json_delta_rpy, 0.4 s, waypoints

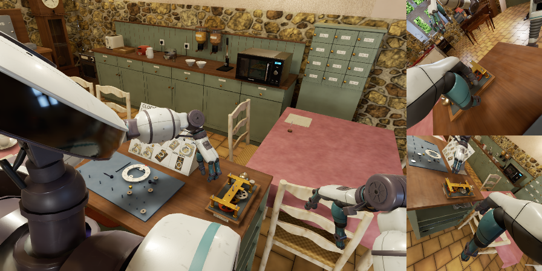R 495 -455 250, 0 0 -100, 87 50 0, 119, tips 21 -14 152, 30 130 154, 6 130 155. L 738 -19 124, 0 -4 -100, 50 86 -3, 31, tips 21 -32 153, 34 -84 154, 9 -83 155. Base. Camera -108 -245 837, 83 25 -50, 30 -95 3

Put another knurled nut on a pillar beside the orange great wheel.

{"right": {"position": {"x": 0.2, "y": -0.2, "z": 0.5}, "rotation": {"roll": -0.1, "pitch": 0.0, "yaw": 0.0}, "thumb": {"thumb_x": -0.1, "thumb_y": 0.1, "thumb_z": 0.0}, "index": {"index_x": 0.0, "index_y": -0.1, "index_z": 0.0}}, "left": {"position": {"x": -48.7, "y": 157.4, "z": -7.1}, "rotation": {"roll": 0.4, "pitch": 0.5, "yaw": -7.1}, "thumb": {"thumb_x": 0.2, "thumb_y": 0.1, "thumb_z": 0.0}, "index": {"index_x": 0.0, "index_y": -0.1, "index_z": 0.0}, "middle": {"middle_x": 0.0, "middle_y": -0.1, "middle_z": 0.0}}, "base": {"forward": 0.1, "left": 0.0, "turn_left": 0.0}}
